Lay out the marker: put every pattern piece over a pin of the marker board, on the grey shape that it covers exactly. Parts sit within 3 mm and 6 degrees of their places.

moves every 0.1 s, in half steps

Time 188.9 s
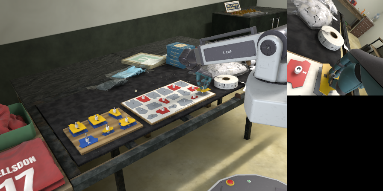C526 R576651574500600500596500527006t515536622i524558622m507557623r492529567l483531559e565594544

hold
hold
R496506500500512500500
R493512501500520500500
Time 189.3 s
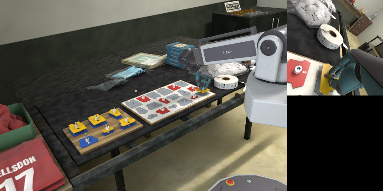C526 R576652574500600500598500522006t515536622i524558622m507557623r492529567l483531559e564595545

R495514502500514500500
R499516502
R500518500
R498518499t501506498i499498499m499497498
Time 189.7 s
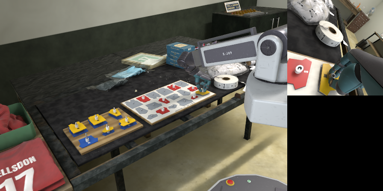C526 R576655574500600500598500518006t515536622i524558622m507557623r492529567l483531559e563598546

R497516501t500502500i500499500m500499500r500500499
R499514502t500499500i500501500m500501500r500500499
R499510502r499500500
Rt500499500i500501500m500501500r499500500
Rt500499500i500501500m500502500r500500499
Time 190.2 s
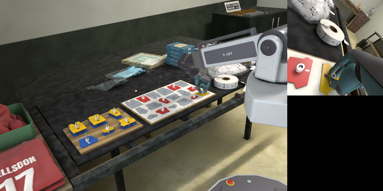C526 R576658574500600500598500518008t515535622i525559622m506558623r492529567l483531559e563600547

Rt500496500i500503500m500504500r500500499
Rt500492500i500508501m500510500r500500503l500500502
R497502501t500487500i499509500m500514500l499501505
R497498501t500486501m500514501l499500508
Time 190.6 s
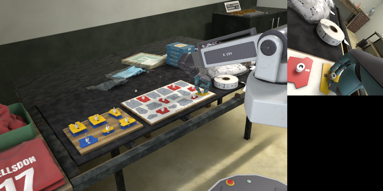C526 R575658574500600500598500518026t515527621i524567623m506568622r492529570l483532562e563600546

R498482499t501489501m500510500r500501503l499500504
R495466497t500498500i500501500m500501500r500501503l500500506
R472460484500496500500t500504500m500496500r500501503l500501506
R445464467500490500500t500505500m500495500r499501503l500501504
